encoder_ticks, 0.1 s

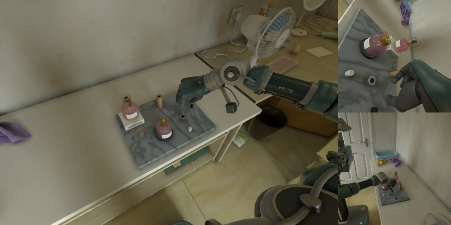R joints 51 82 -57 116 -81 44 123, 490 -254 93, 40 -6 -92, 27 96 6, 16, tips 15 25 124, 15 69 126, 6 44 75, -10 40 66, -22 39 60. Torso joints 585. Camera 123 -34 541, 59 -24 -77, -38 -92 0
2623,2979,1404,3365,1125,2543,3453,16,15,25,124,15,69,126,6,44,75,-10,40,66,-22,39,60,585

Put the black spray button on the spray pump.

2594,2982,1391,3315,1112,2498,3435,17,15,25,125,15,69,126,5,44,74,-10,40,67,-21,40,59,585
